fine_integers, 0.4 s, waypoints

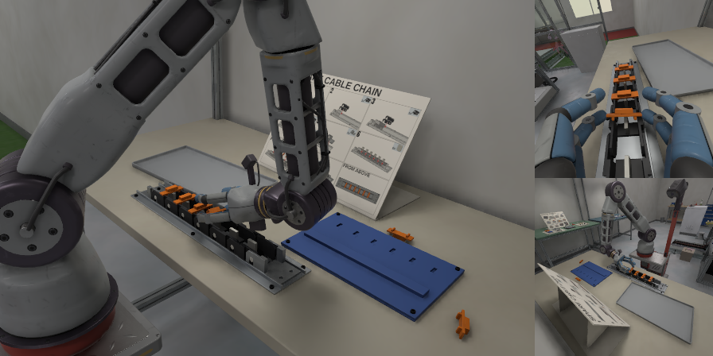R 642 62 911, -5 93 -37, 99 0 -12, 51, tips 18 -33 147, 18 34 146, -18 34 147, -18 -34 147. Base. Camera 154 -574 1341, 64 64 -42, 71 -70 3
64222,6203,91090,-15221,-13999,-8909,5102,1828,-3331,14660,1842,3372,14642,-1842,3413,14672,-1842,-3427,14651,0,0,0

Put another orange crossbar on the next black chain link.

64439,5714,90670,-15174,-14074,-9032,5081,1828,-3346,14663,1842,3393,14646,-1842,2817,14577,-1842,-2821,14646,0,15,0
